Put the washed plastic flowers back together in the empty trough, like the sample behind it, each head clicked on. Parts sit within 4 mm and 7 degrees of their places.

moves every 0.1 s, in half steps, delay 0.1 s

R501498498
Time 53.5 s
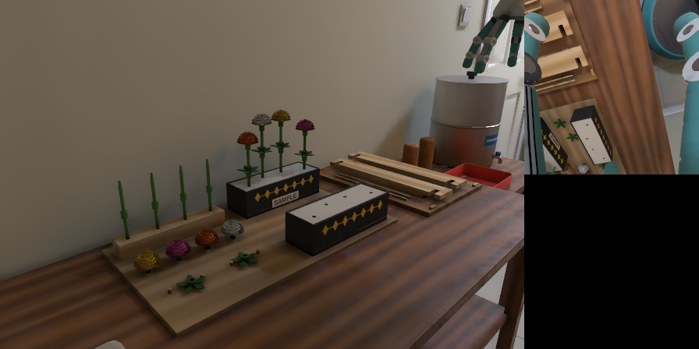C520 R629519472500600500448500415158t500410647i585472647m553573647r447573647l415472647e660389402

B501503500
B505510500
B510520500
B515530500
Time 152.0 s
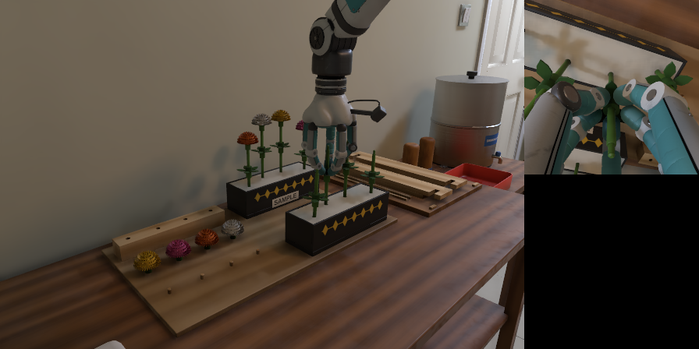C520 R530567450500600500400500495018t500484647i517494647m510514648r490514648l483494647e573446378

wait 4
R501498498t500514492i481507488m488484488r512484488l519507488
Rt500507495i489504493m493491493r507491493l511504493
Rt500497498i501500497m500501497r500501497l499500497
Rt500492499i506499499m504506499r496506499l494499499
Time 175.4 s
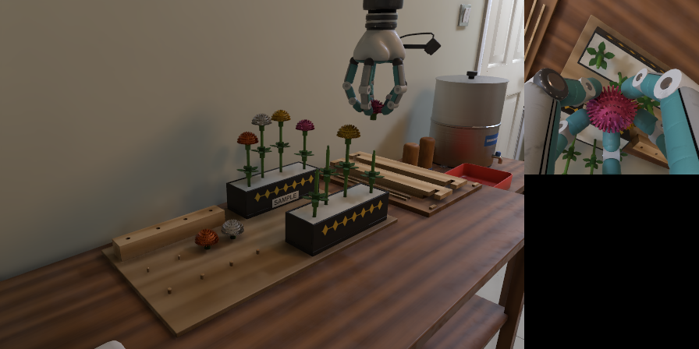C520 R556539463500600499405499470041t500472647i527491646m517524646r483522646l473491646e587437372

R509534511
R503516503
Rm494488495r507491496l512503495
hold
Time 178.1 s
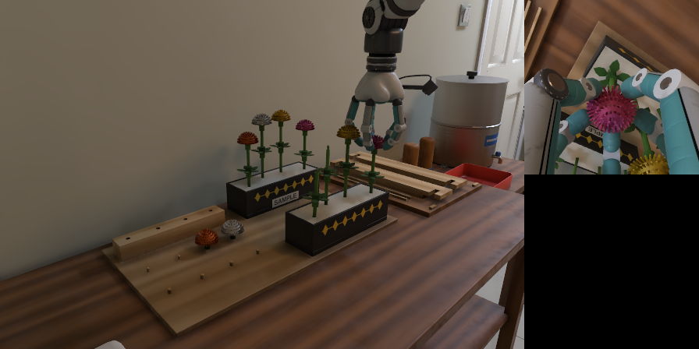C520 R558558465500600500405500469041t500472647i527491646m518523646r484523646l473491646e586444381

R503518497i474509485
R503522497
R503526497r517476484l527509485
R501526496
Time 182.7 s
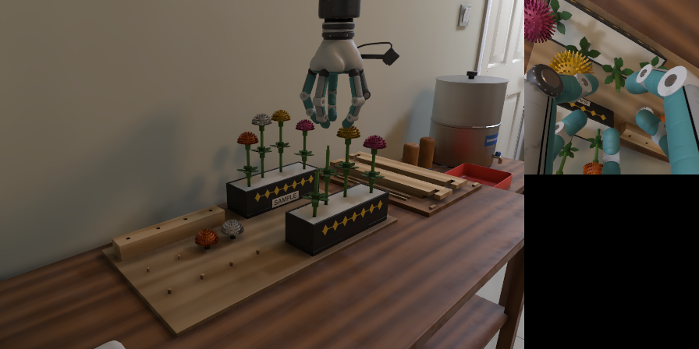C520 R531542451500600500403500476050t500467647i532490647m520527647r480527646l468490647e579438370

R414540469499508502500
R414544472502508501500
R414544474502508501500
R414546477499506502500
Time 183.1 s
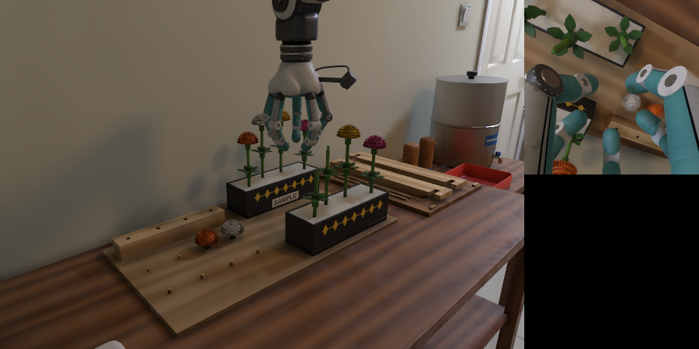C520 R511552444500600500402500483050t500467647i532490647m520527647r480527646l468490647e569443371

R415548480499506502500
R416552481502508501500
R418552483502508501500
R418554485502506501500
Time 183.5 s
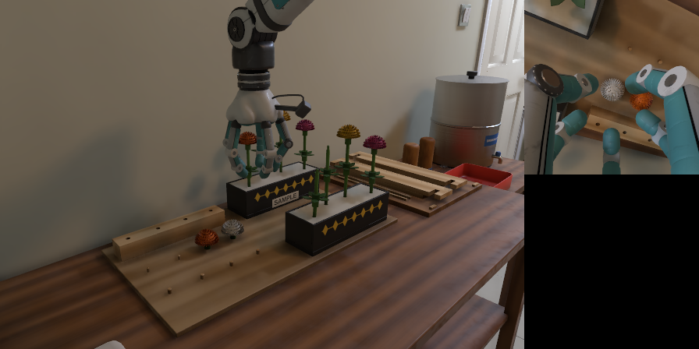C520 R491563439501600500401501488050t500467647i532490647m520527647r480527646l468490647e557453374

R420558490500506503500
R423562492500506503500
R430564493
R451558495500504500500
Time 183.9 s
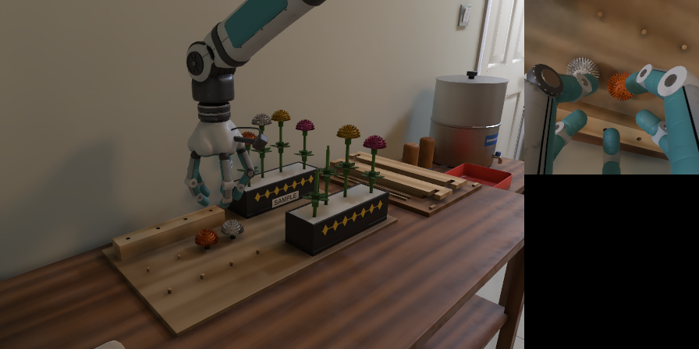C520 R473577437500600500400500493050t500467647i532490647m520527647r480527646l468490647e545469376

R474546499
R492524501
hold
hold
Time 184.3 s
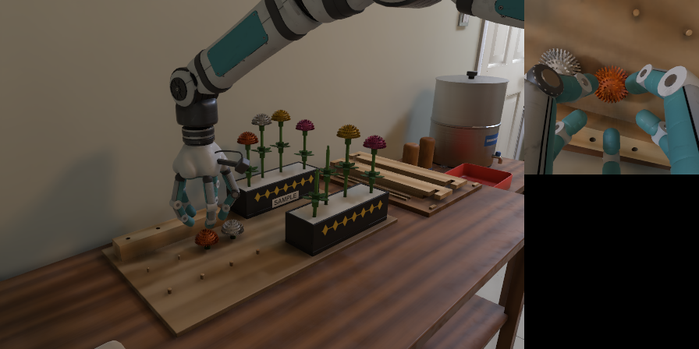C520 R468586436501600500400501494050t500467647i532490647m520527647r480527647l468490647e540480378

hold
hold
hold
R504498501
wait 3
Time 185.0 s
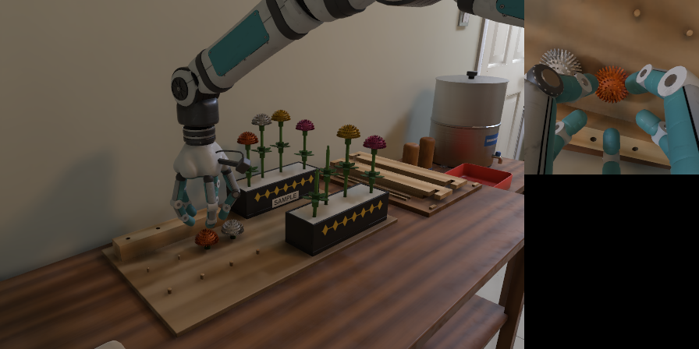C520 R468585437500600500400500494050t500467647i532490647m520527647r480527647l468490647e540480378

R500522500
R500544500
R501550498
R503540500502502501500
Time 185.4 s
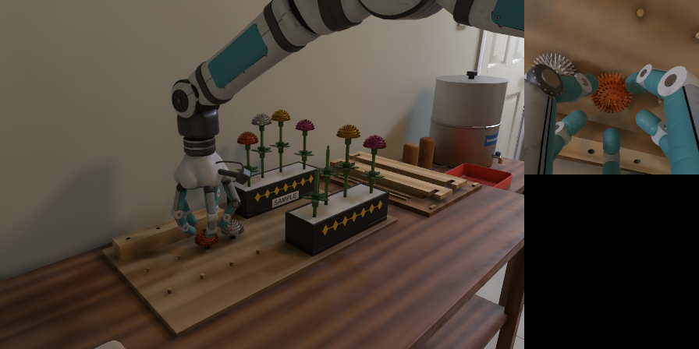C520 R468592437500600500400500494050t500467647i532490647m520527647r480527647l468490647e539484378

R503528500
R503516500
R503506500
hold
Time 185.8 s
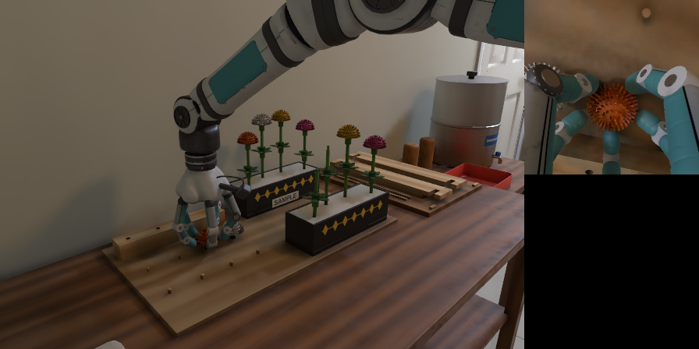C520 R468598437500600500400500495050t500467647i532490647m520527647r480527647l468490647e538487379

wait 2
R501498498t500504500i496501500m498497500r502497500l504501500
Rt500506500i495501500m497496500r503496500l506502500
Ri494502500m497496500r503496500
Rt500500499i497501500m500500499r503496500
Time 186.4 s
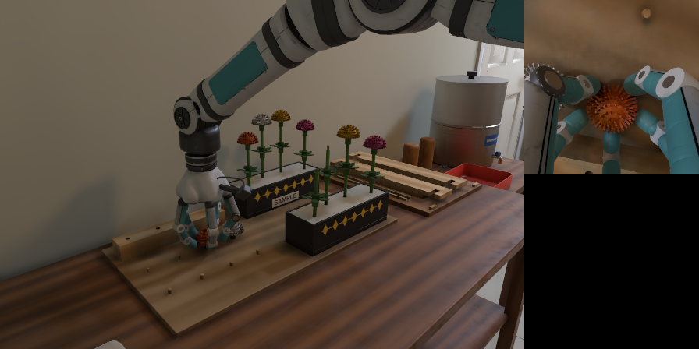C520 R468598437500600500400500495046t500470647i530491647m519525647r482525647l471491647e538488379

Rt500504498i495502498m497495498r503497498l505501498
Rt500508497i491503496m494491496r505493496l510503496
Rt500511496i487504493m491488494r507490494l513504493
Ri488504494l513504494
R503484500
R503462500t500508497m493489495r505492496
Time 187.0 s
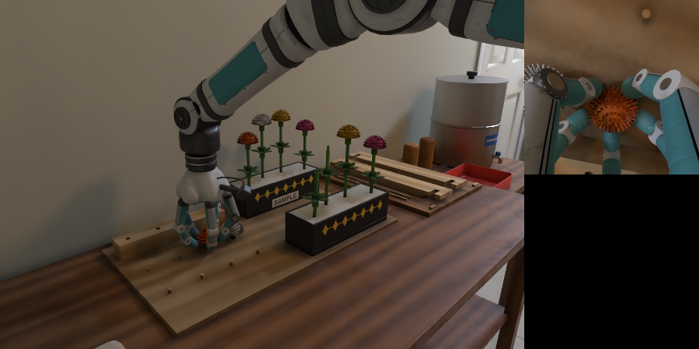C520 R468598436500600500400500495041t500472646i527491646m517524646r484522646l473492646e538488379

R514438499r505493497
R533424499
R552418500
R567422499
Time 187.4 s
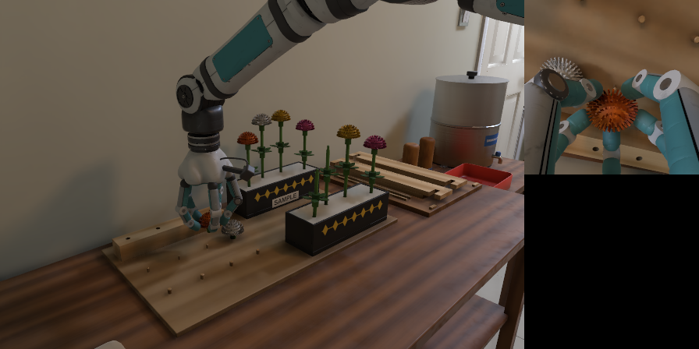C520 R471586436500600501400500495038t500473646i526492646m517524646r485521645l473492646e541477378

R575428498
R578432498
R581434498
R581438498
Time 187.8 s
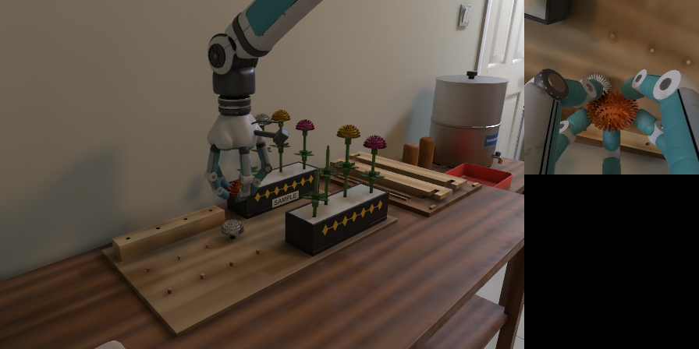C520 R487570436499600501400499495038t500473646i526492646m517524646r485520645l473492646e552458374

R581440498
R584440497
R584440497m494489495r503495497l513503494
R584442497
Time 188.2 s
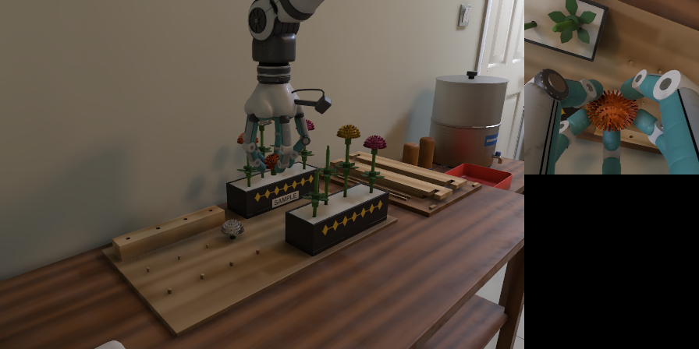C520 R505557436499600501400499495038t500473646i526492646m517524646r485520645l473492646e565444369

R575448498
R558460497498498499500
R535476499
R516490500
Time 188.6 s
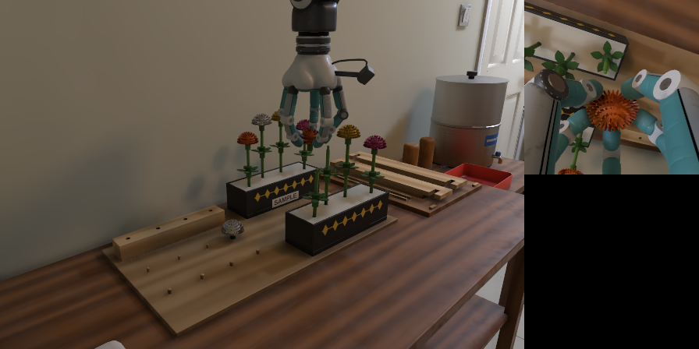C520 R520546436499600500400499494038t500473646i526492646m517523646r486520645l474492646e575436364

hold
hold
R504520498
R507540498500502500500
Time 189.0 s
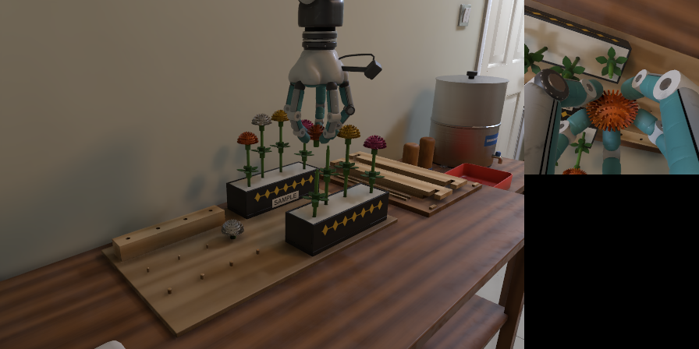C520 R522545436500600500400500494038t500473646i526492646m517523646r486520645l474492646e576435363

R506540500t500507497i489503496m494489495r502496498l513502495
R504530498
R503522497
R501516498
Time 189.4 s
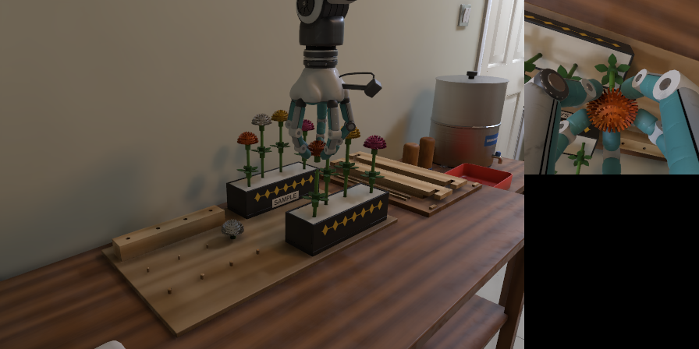C520 R523553436500600500400500495039t500473646i527491646m517524646r485520645l473492646e575437366

R503514500
R503512500
hold
hold
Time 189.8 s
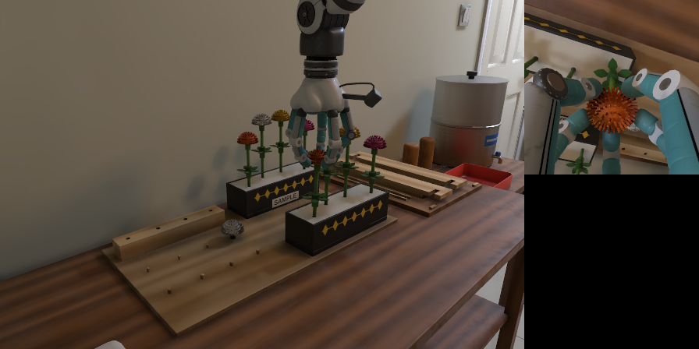C520 R523557436500600500400500495041t500472647i527491647m518524646r484521645l473491647e574438367

hold
R498500499t500515493i481505490m489482490r510487493l521504489
R496502499t500521489i472508484m484475484r515479487l529507483
R496504499t500522489i472509483m484474483r516479486l530507482
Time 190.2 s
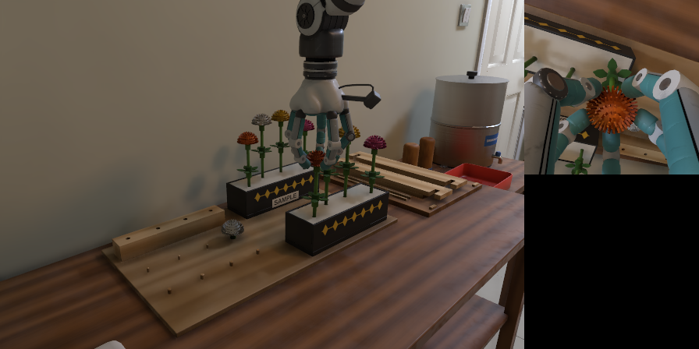C520 R523557436500600500400500495041t500472646i527491647m518524646r483522646l473491646e573439367

R498504499i472509483
R501506498m483475484
R503510500
R503514500
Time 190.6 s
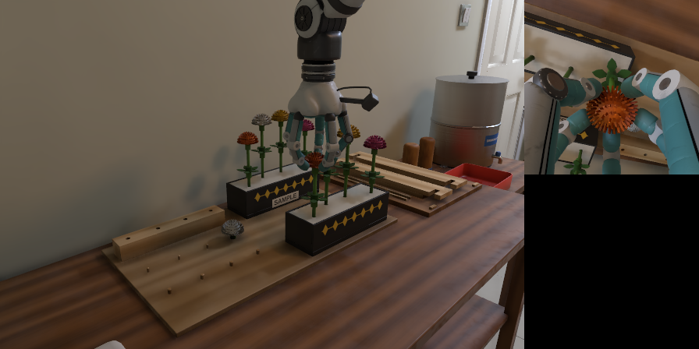C520 R522558436500600500400500495041t500472646i527491646m518523646r484522646l473492646e573439368

R501518498
R503520497
R503524497t500521489m482476484r517477485l528509484
hold
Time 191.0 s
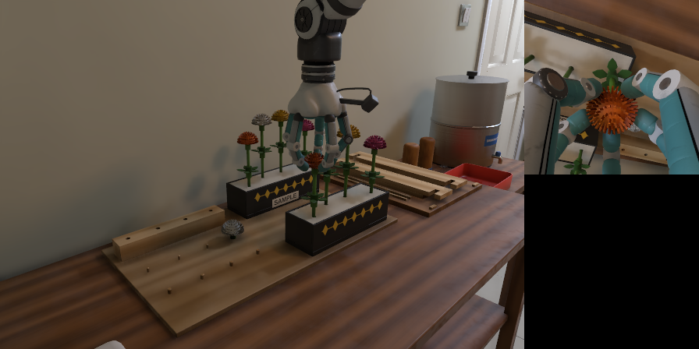C520 R522558436500600500400500495041t500472646i527491646m518523646r484523646l473492646e572439368

hold
R503516497
R503510497
R503504497
R504498498
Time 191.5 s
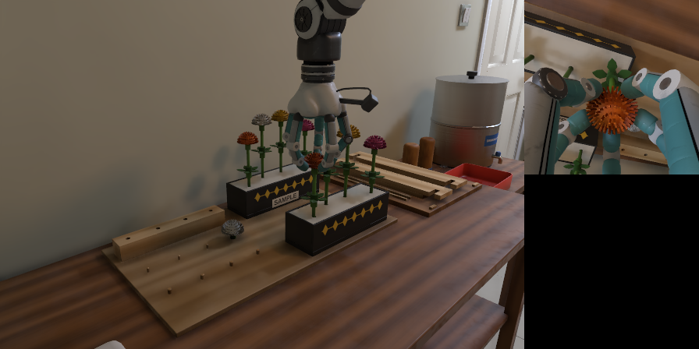C520 R522558436500600500400500495041t500472646i527491646m518523646r483523646l473492646e573440368

R504492498
R503488497
hold
R501494498
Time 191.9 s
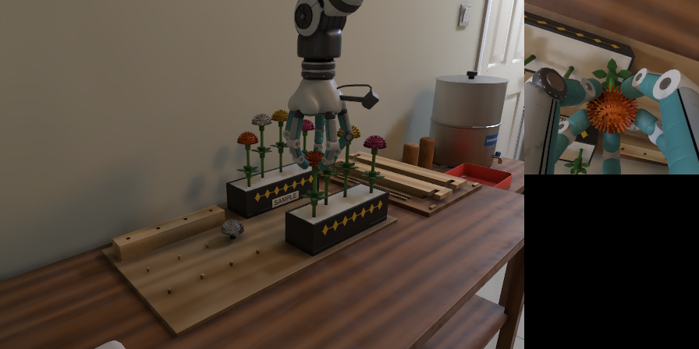C520 R522557436500600500400500495041t500472646i527491646m518523646r483523646l473492646e573439367

hold
hold
R503504500t500519491i475508486m484478486r515480487l526507486
R503506500t500515493i480507490m487483490r512484490l521506489
